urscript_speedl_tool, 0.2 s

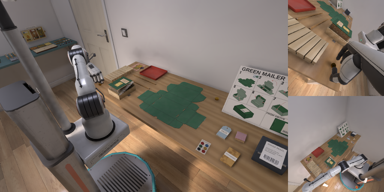R -474 722 1200, 0 100 0, 72 0 -69, 20, tips 24 37 155, 24 96 156, 9 61 105, -14 57 94, -31 55 85. Base. Camera 749, -6 60 80, 99 10 0

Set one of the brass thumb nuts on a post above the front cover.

speedl(in_tool([0.012, -0.009, 0.028, 0.00, 0.00, 0.00]), a=5)
rq_move(217)
set_thumb([0.000, 0.000, 0.000])
set_index([0.000, 0.000, 0.000])
set_middle([0.000, 0.000, 0.000])
set_ring([0.000, 0.000, 0.000])
set_little([0.000, 0.000, 0.000])
set_base([0.000, 0.000, 0.00])
